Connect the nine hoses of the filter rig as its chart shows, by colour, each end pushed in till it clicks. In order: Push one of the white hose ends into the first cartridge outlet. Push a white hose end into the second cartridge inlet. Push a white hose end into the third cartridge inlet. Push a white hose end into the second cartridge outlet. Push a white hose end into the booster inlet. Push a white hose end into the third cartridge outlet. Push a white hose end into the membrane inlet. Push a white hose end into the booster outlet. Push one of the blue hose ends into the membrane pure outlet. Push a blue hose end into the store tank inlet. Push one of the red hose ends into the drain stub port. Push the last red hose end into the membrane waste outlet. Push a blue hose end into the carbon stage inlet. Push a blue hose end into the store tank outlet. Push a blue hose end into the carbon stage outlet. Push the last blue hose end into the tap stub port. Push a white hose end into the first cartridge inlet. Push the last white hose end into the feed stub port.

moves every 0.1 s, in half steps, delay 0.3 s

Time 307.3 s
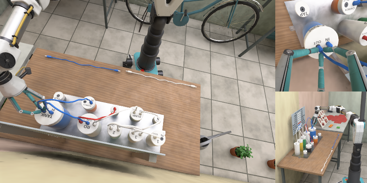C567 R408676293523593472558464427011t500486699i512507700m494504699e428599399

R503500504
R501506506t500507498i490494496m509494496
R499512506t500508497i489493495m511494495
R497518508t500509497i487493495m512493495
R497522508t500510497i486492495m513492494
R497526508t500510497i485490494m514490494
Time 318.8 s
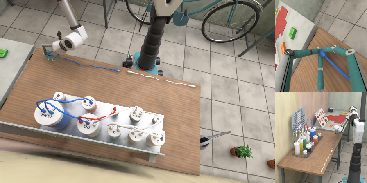C567 R375718398425565512564576490008t500491697i511504698m490503698e416602448

R502494500i480495492
R502474498499500496500
R505450495499502492500m521495492
R519426480496504483500
R535412460495506475500t500505499
R552410436494508465500m520495492
R562416419493510459500
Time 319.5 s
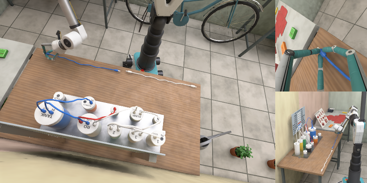C567 R375716398426566512565575489008t500491697i511504698m490503698e416601451

R567428412491512455500i479495492m521495492
R568440410492512453500
R565448411490512452500
R563454413490510452500i480496492
R561458415489510454500
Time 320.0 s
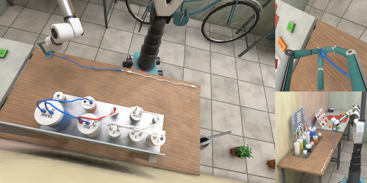C567 R386700385444582513580557482008t500491698i511504698m490504698e416598457

R559462417488510454500
R559464417488512452500i479495492
R558466419486512452500t500504499
R558468419486512452500
R560470421486510454500
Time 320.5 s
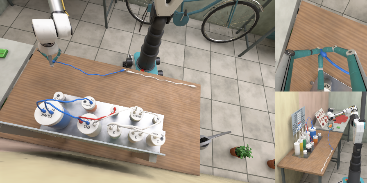C567 R400693367474596510592527472008t500491697i511505698m490504698e416601450

R560472419486510454500
R562474419484510454500
R565478415484510454500m522495491
R567480414481510455500
R573486410483510456500t500503499i479496492
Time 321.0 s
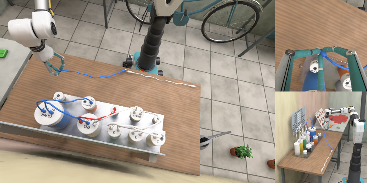C567 R414687350508600501593493464008t500491698i511505698m490504698e416603441

R577492411483510458500
R577500415485510462500
R574506422484508466500
R569512432487506472500
R564518441489506478500
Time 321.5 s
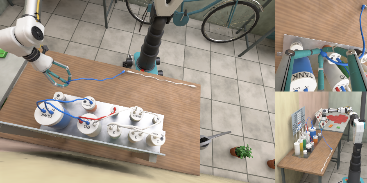C567 R430684331538592488583461460008t500491698i511505698m490504698e417604430

R554526456494504487500i478496492e512508455
R544532469e510506465
R534530482e510506469
R525528491e507504477
R517518496
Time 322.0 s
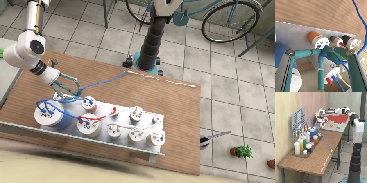C567 R444687316554582479572443461008t500491698i511504698m490505698e419606420

hold
Ri478497491
hold
Rt500502499
hold
